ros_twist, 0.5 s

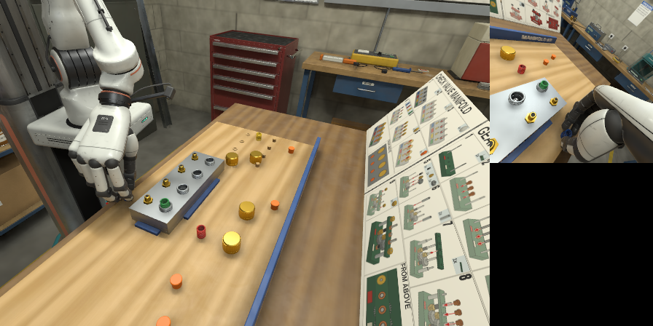R 365 -321 43, -1 0 -100, 8 -100 0, 11, tips 21 49 177, 34 81 179, 9 81 179, -14 57 94, -31 55 84. Base. Camera 694 -722 454, -10 81 -58, 99 16 6

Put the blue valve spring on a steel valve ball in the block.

twist: {linear: {x: 0.002, y: 0.003, z: 0.032}, angular: {x: 0.00, y: 0.00, z: 0.03}}
gripper: {position: 0.000}
thumb: {thumb_x: 0.002, thumb_y: 0.016, thumb_z: -0.007}
index: {index_x: -0.002, index_y: -0.007, index_z: -0.003}
middle: {middle_x: -0.001, middle_y: -0.005, middle_z: -0.004}
ring: {ring_x: 0.000, ring_y: -0.001, ring_z: -0.015}
little: {little_x: 0.003, little_y: 0.004, little_z: -0.012}
cmd_vel: {linear: {x: 0.000, y: 0.000}, angular: {z: 0.000}}
